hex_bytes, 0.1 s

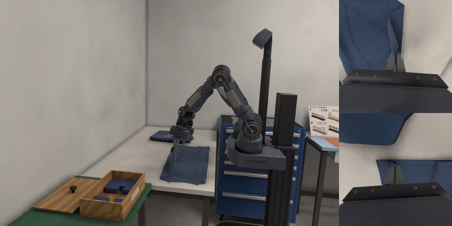R 130 563 1978, -21 98 4, 96 21 -18, 2. L 43 458 1475, -25 97 5, -95 -26 18, 3. Base. Camera 614, 0 17 99, 100 -2 0

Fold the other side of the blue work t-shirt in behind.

80681380284D7FA802FFF8047898167A2801803FD2800800800
